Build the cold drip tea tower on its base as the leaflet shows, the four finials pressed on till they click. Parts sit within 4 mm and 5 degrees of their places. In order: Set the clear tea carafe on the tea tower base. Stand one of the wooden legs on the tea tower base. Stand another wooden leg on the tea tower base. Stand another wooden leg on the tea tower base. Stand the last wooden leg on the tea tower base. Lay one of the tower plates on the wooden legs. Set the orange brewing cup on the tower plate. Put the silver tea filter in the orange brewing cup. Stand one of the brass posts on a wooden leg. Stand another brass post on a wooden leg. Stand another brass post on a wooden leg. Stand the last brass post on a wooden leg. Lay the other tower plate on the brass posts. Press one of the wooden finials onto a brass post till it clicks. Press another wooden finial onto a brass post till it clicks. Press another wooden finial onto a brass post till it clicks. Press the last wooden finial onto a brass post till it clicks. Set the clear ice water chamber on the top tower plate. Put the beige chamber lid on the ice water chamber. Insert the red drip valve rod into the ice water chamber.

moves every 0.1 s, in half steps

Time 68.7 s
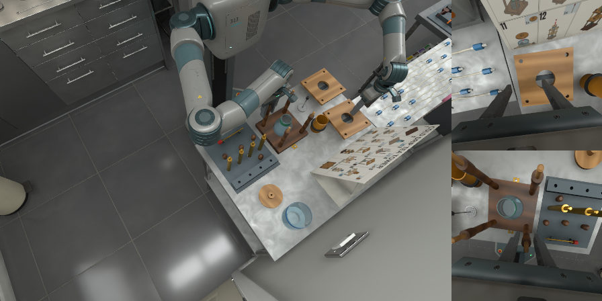C568 R548744394499600500417500444038e484672339 L666762412500600500413500451083e668679496

hold
hold
hold
hold
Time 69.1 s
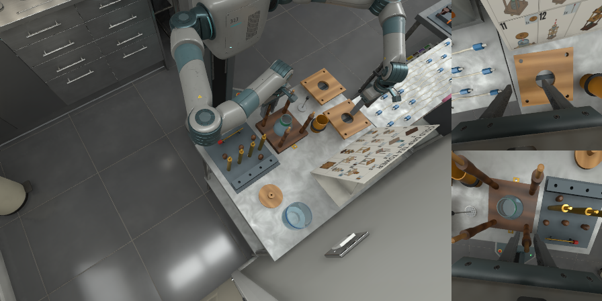C568 R548744395499600500417500444038e484672339 L666762412500600500413500451083e668679496

hold
hold
hold
hold
R497498500
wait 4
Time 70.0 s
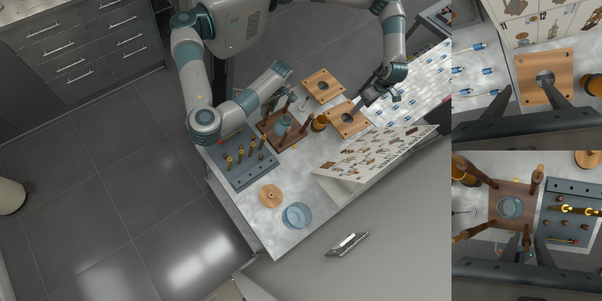C568 R548744394499600500417500444038e484672339 L666762412500600500413500451083e668679496

R497484500 L496508499498502499500
R497464500e500474503 L496522499
R499432502e499450504 L496540499
R497404500e492430506 L496550499
